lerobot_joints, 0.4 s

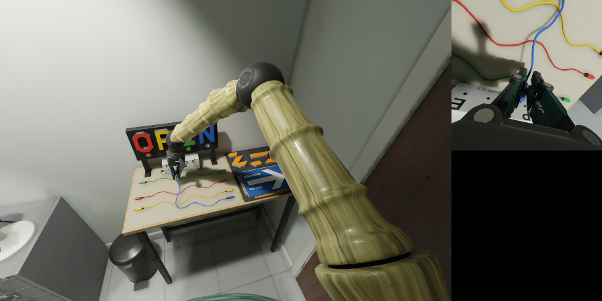R joints 112 -5 35 77 -37 -39 32, 826 157 81, 5 17 -98, -25 96 16, 11. Torso joints 757. Camera 136 -12 756, 78 -11 -62, -14 -99 0
{"j1.pos": 112.1, "j2.pos": -4.6, "j3.pos": 35.3, "j4.pos": 76.9, "j5.pos": -36.9, "j6.pos": -38.7, "j7.pos": 32.2, "grip.pos": 10, "t1.pos": 757.0}

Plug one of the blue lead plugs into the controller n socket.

{"j1.pos": 108.4, "j2.pos": -11.0, "j3.pos": 30.1, "j4.pos": 66.5, "j5.pos": -34.7, "j6.pos": -47.5, "j7.pos": 38.0, "grip.pos": 0, "t1.pos": 757.3}
